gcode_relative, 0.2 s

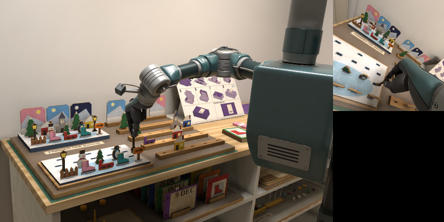R 544 -62 917, -1 -1 -100, 90 -44 -1, 0, tips 15 39 124, 16 53 126, 6 45 63, -10 43 56, -22 42 51. Base. Camera -88 752 1280, 51 -82 -27, -84 -54 6

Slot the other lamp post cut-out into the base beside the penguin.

G91 G1 X1.7 Y4.5 Z-5.4
